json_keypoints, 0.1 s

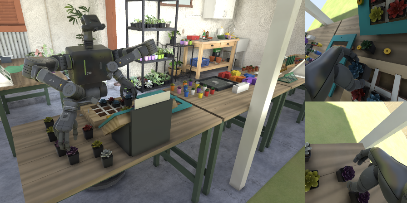R 682 -358 104, 0 0 -100, 70 -71 0, 57, tips 15 11 125, 24 83 125, 6 83 125, -10 40 66, -21 39 60. L 415 87 114, 0 0 -100, -70 -71 0, 50, tips 15 -13 124, 24 -78 125, 6 -79 125, -10 -43 55, -22 -42 51. Base. Camera 1442 -512 627, -72 56 -41, 61 80 3
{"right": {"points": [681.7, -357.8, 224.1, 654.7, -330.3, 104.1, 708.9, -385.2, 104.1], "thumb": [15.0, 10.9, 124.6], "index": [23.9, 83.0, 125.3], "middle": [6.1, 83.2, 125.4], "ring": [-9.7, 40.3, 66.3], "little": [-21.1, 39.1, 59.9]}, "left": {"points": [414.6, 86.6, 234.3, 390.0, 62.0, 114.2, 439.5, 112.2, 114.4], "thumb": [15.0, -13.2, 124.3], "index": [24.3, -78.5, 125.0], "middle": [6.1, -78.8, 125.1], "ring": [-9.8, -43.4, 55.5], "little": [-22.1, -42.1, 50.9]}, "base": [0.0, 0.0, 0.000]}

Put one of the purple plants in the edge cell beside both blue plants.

{"right": {"points": [681.5, -358.0, 215.5, 652.9, -328.9, 95.5, 710.3, -387.0, 95.5], "thumb": [15.0, 6.9, 124.6], "index": [23.9, 86.0, 125.3], "middle": [6.1, 86.2, 125.4], "ring": [-9.8, 40.4, 65.6], "little": [-20.8, 39.1, 59.9]}, "left": {"points": [414.0, 87.4, 225.4, 394.6, 68.1, 105.3, 433.8, 107.7, 105.5], "thumb": [16.2, -24.9, 122.7], "index": [23.7, -72.8, 124.6], "middle": [6.3, -72.5, 123.5], "ring": [-9.9, -43.6, 55.3], "little": [-21.4, -41.3, 50.7]}, "base": [0.1, -0.2, 0.000]}
